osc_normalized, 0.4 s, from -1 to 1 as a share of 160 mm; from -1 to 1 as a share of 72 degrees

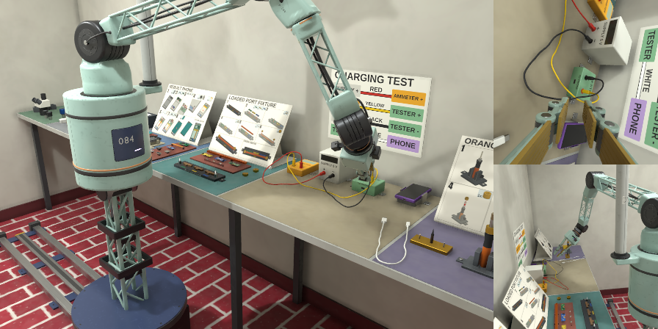R 801 522 138, -22 72 -65, -13 64 76, 29. Base. Camera 1479 -757 670, -66 67 -34, 71 70 -1

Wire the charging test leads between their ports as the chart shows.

[0.193, -0.115, -0.039, -0.137, 0.255, -0.239, 0.67, 0.000, 0.000, 0.000]
